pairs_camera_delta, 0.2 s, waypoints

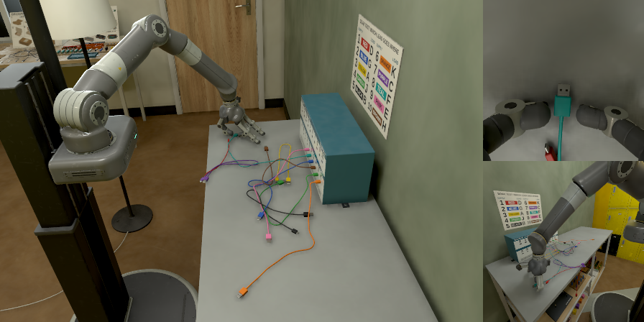R -27 -121 1776, 13 73 67, 92 17 -36, 24, tips 0 -25 158, 30 123 159, 0 23 160, -30 122 159. Base. Camera 893, -5 -83 -55

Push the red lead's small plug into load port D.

position x=+0 y=-1 z=+0 grip=-10 thumb thumb_x=+0 thumb_y=+6 thumb_z=+0 index index_x=+0 index_y=+2 index_z=-2 middle middle_x=+0 middle_y=-5 middle_z=+0 ring ring_x=+0 ring_y=+3 ring_z=-2 | base forward=+0 left=+0 turn_left=+0.0
